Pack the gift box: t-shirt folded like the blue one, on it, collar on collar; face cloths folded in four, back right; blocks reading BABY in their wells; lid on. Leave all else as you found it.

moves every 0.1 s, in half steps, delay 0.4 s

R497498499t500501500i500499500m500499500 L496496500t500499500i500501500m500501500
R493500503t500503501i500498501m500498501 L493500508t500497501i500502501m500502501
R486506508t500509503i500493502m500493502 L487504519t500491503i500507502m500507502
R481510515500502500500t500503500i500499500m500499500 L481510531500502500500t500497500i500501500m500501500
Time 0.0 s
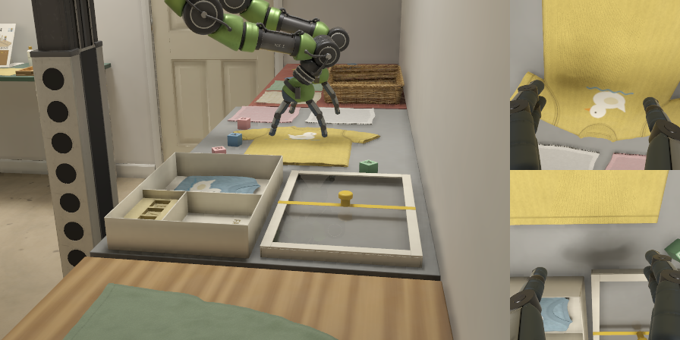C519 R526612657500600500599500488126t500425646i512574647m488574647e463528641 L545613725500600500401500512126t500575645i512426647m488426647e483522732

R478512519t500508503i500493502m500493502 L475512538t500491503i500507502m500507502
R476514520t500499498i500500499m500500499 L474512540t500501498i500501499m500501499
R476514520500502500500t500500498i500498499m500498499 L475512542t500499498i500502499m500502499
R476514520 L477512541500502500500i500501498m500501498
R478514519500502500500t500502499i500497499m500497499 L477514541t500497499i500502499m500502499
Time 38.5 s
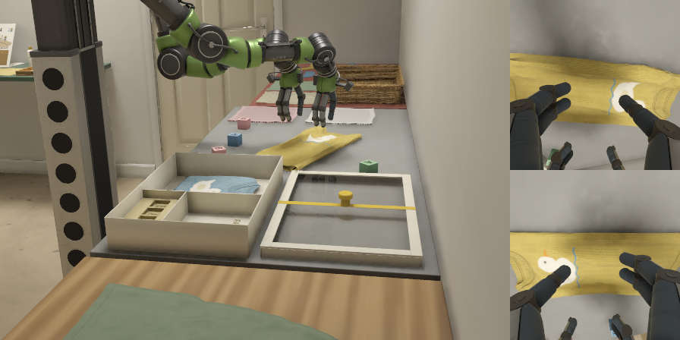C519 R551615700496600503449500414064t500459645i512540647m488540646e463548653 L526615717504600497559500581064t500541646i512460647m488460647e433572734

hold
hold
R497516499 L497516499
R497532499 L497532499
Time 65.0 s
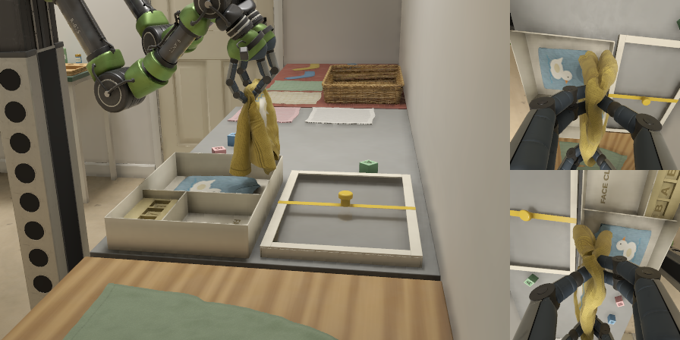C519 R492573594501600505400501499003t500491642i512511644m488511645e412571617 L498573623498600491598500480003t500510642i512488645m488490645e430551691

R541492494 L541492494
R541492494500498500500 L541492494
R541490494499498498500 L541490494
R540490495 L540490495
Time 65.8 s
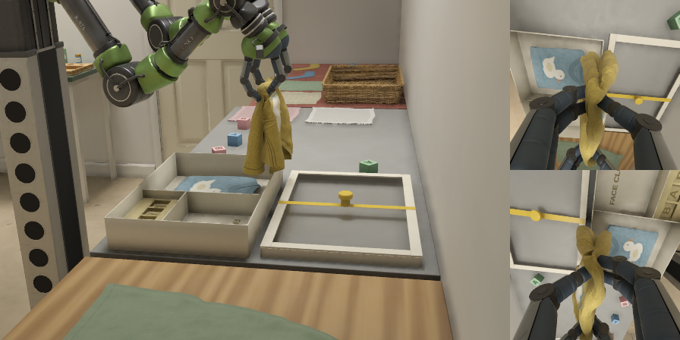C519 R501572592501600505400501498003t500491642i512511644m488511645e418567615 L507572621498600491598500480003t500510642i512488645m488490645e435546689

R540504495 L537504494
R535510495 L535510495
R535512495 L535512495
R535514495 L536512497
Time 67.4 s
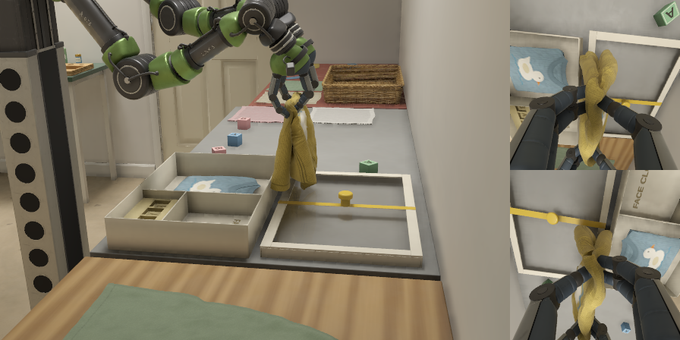C519 R516582589501600505400502495003t500491642i512511644m488511645e425562614 L522582618498600491598500480003t500510642i512488645m488490645e444533687

R450508512 L450510512
R451508513 L450508512
R451508513 L450508512
R450510512 L450510512
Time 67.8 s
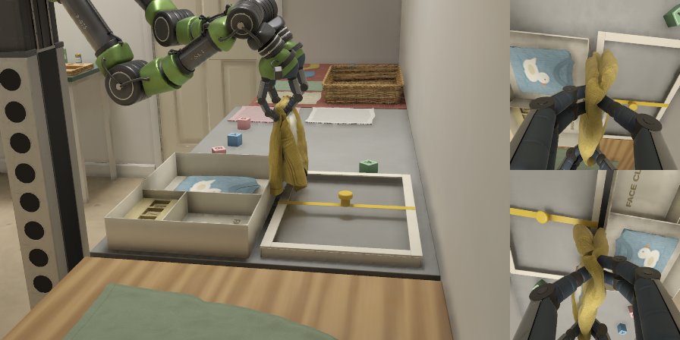C519 R510584590502600504400502496003t500491642i512511644m488511645e419566616 L516583619498600491598500480003t500510642i512488645m488490645e439541689

R450510512 L450510512
R450512512 L450512512
R452514511 L450514512
R454516510 L453516513
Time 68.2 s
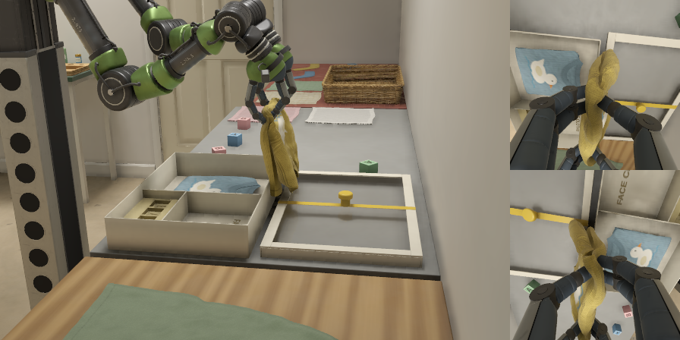C519 R502585592501600505400501496003t500491642i512511644m488511645e414570617 L508585621498600491598500480003t500510642i512488645m488490645e434548691

R455516512 L455516512
R455518512 L455518512
R455516512 L455518512
R452518511 L452518511
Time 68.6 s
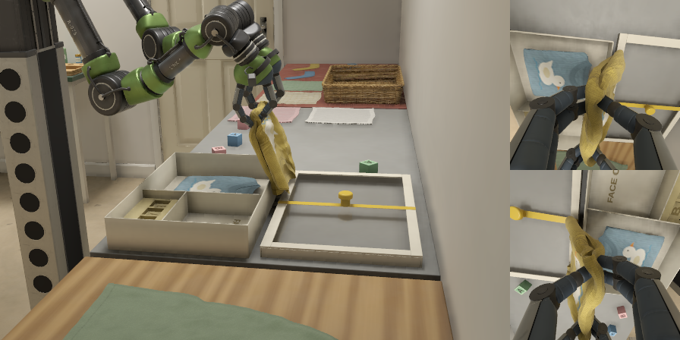C519 R495588593501600505400501496003t500491642i512511644m488511645e407573619 L500587622498600491598500480003t500510642i512488645m488490645e429553693

R452516511 L453518513
R452518511 L453518513
R457516511 L457518511
R468512508 L468510508
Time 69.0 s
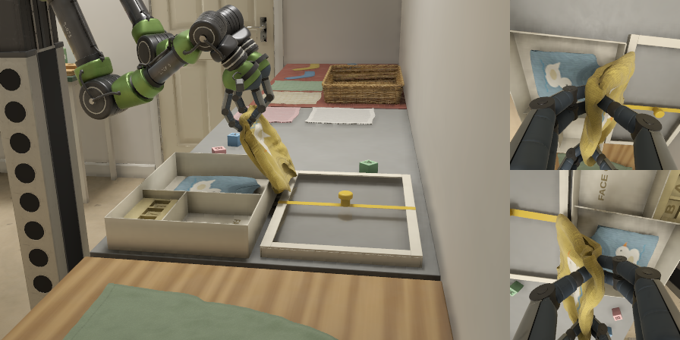C519 R489590594501600505400501496003t500491642i512511644m488511645e401576621 L495590623498600491598500480003t500510642i512488645m488490645e425558696

L480506505
hold
hold
R497498503
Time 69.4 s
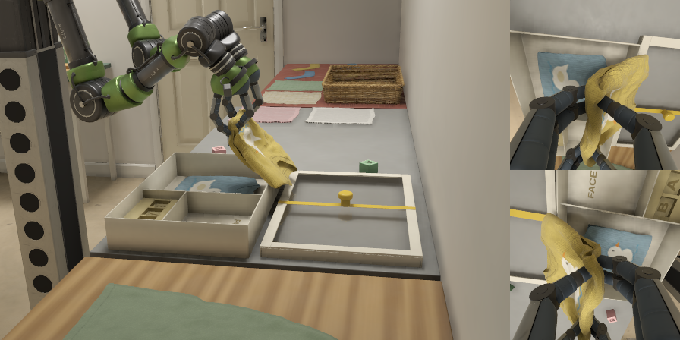C519 R481594596501600505400501495003t500491642i512511644m488511645e394579624 L487593625498600491598500480003t500510642i512488645m488490645e420562699

hold
hold
hold
L498498505
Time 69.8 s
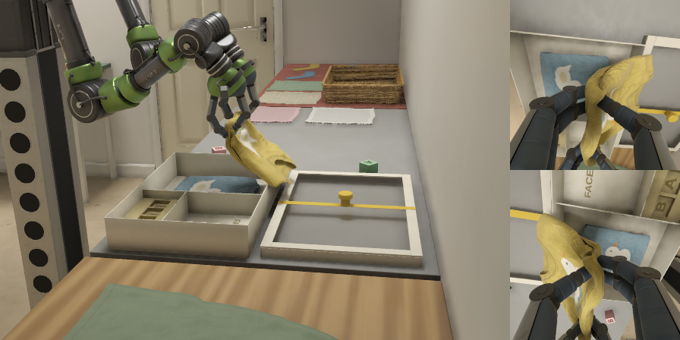C519 R480594596501600505400501495003t500491642i512511644m488511645e392579625 L485594625498600491598500480003t500510642i512488645m488490645e419563699

L499498507
hold
hold
hold
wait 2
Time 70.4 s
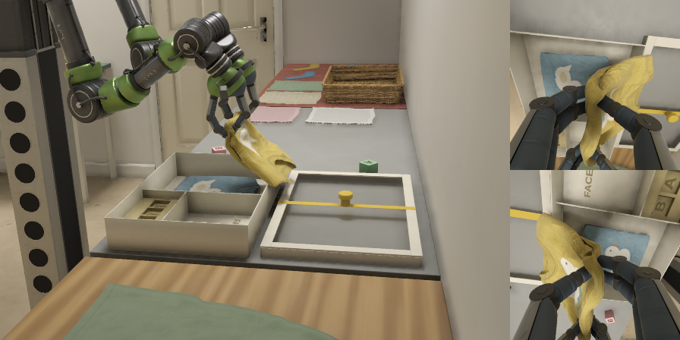C519 R479594596501600505400501495003t500491642i512511644m488511645e392579625 L485594626498600491598500480003t500510642i512488645m488490645e418564700

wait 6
R488506503500502500500 L488506503
R478512505 L478514505
R470518507498504501500 L470520507
R467520509497504499500 L467520509
R467522509497504499500 L467522509
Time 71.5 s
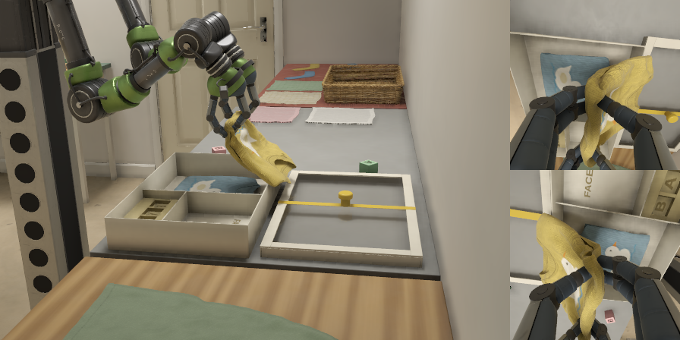C519 R480594596501600505400501495003t500491642i512511644m488511645e392579625 L485594626498600491598500480003t500510642i512488645m488490645e418564700

R467522509498504501500 L467522509
R467524509498504501500 L467522509
R467522509500506500500 L467524509
R467522509 L467524509
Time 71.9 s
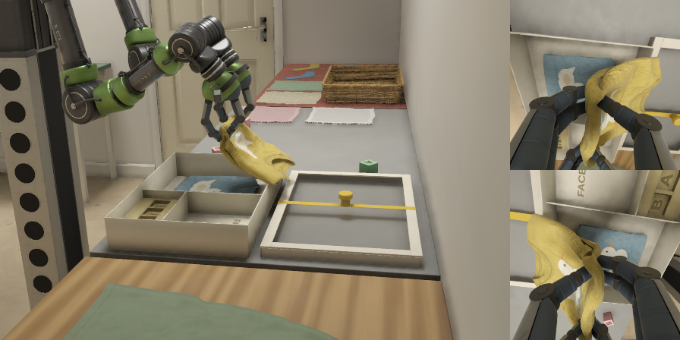C519 R476597597501600504400501497003t500491642i512511644m488511645e388580627 L481597627498600491598500480003t500510642i512488645m488490645e416566701

R467522509500506500500 L467522509
R467522509498504501500 L467522509
R467522509498504501500 L467522509
R468522508498504501500 L469524510
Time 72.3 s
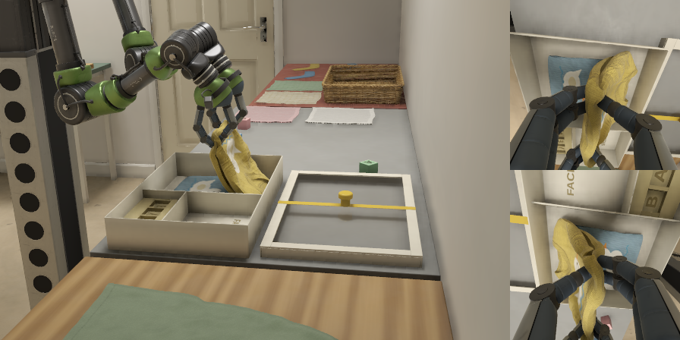C519 R471601598501600504400501500003t500491642i512511644m488511645e382581629 L477601628498600491598500480003t500510642i512488645m488490645e413568704

R471524509498506501500 L469524510
R471524509498506501500 L470524507
R471526509498506501500 L470526507
R471526509498506501500 L472526506
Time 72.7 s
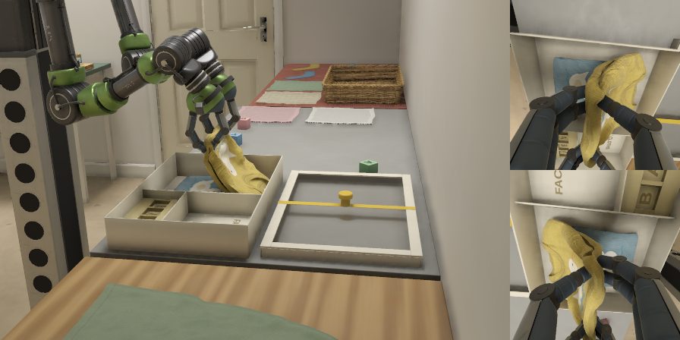C519 R466604599501600503400501502003t500491642i512511644m488511645e376582632 L472604628498600491598500480003t500510642i512488645m488490645e409570706

R472526506498508501500 L473526508
R472524506 L473526508
R472524506499506498500 L473524508
R473524508499506498500 L472524506
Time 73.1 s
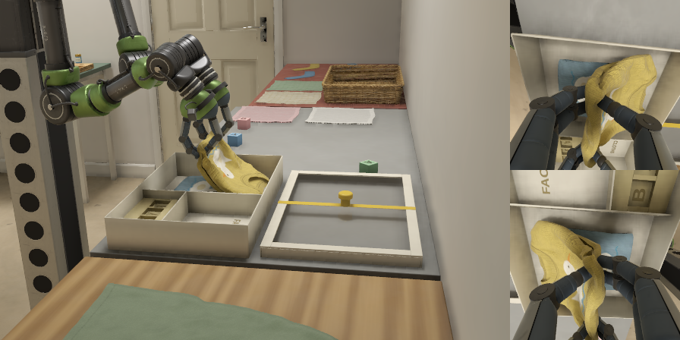C519 R462609600500600503400500505003t500491642i512511644m488511645e371582634 L467609629498600491598500480003t500510642i512488645m488490645e406572709

R471526509500508500500 L471526509
R473526508498508501500 L471526509
R470526507 L473524508
R472524506498506501500 L472524506
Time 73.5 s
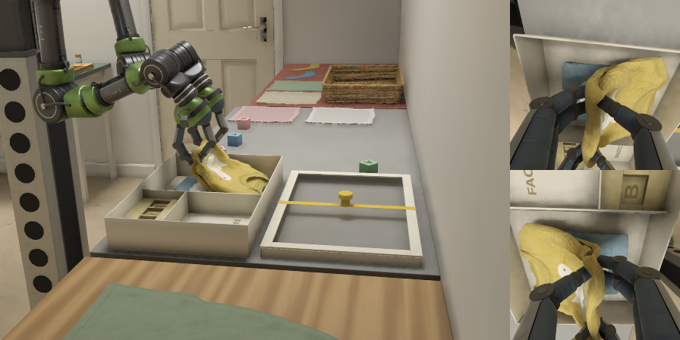C519 R457613601500600502400500509003t500491642i512511644m488511645e366582637 L463613630498600491598500480003t500510642i512488645m488490645e404574711

R472524506 L472524506
R475524507500506500500 L474526505
R475526507500506500500 L475526507
R475526507i500485494 L475526507
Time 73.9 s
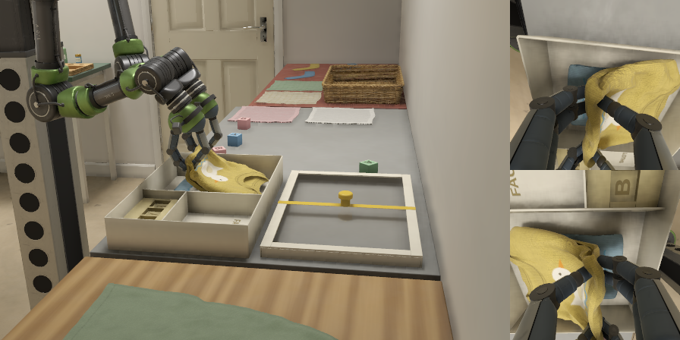C519 R453617602500600502401500512003t500491642i512511644m488511645e361581639 L459617631498600491598500480003t500510642i512488645m488490645e401575714

R475526507500506500500 L475526507
R475524507 L475524507
R476524506500504500500 L476524506
R483516506m500485494 L481518506
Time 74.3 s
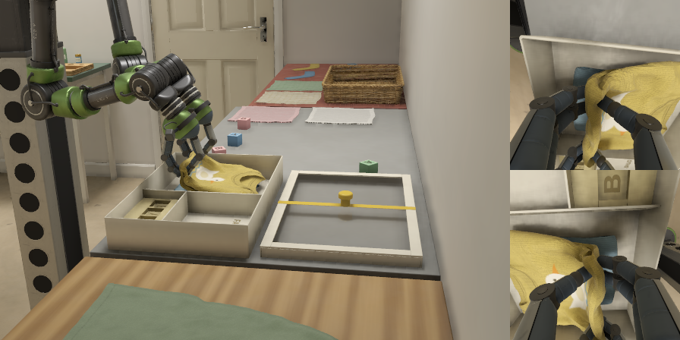C519 R450621602500600501401500515003t500491642i512511644m488511645e356581642 L456621632498600491598500480003t500510642i512488645m488490645e399576716

hold
R495502502
hold
hold
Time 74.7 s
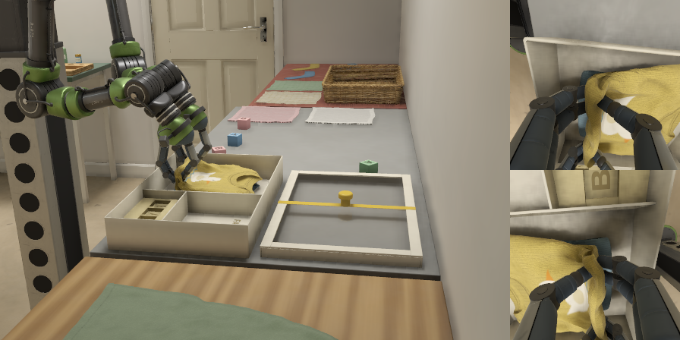C519 R446625603500600502402500517002t500491642i512511644m488511645e353580644 L452625633498600491598500480003t500510642i512488645m488490645e397577718

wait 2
R499506503499502498500 L499506503
R499514503 L499514503
R499522503500504500500 L499520503
R498522501 L498522501
R498516501 L498516501
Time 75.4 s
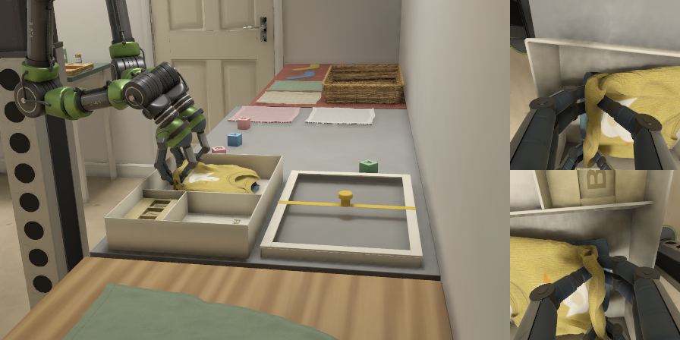C519 R445626603500600502402499518002t500491642i512511644m488511645e351579645 L451626633498600491598500480003t500510642i512488645m488490645e397578719

hold
hold
hold
hold
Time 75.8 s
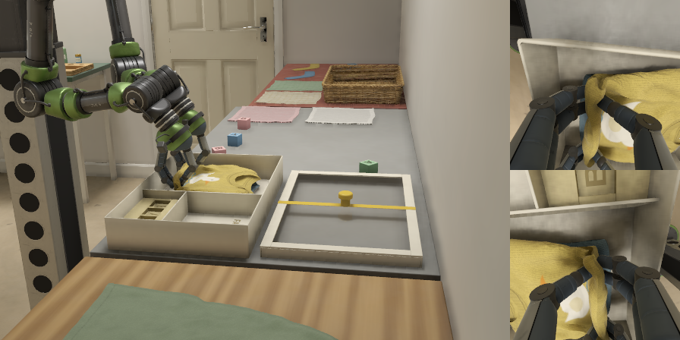C519 R445629603500600502402500519002t500491642i512511644m488511645e351579645 L451629633498600491598500480003t500510642i512488645m488490645e397578719

hold
hold
L500500500
hold
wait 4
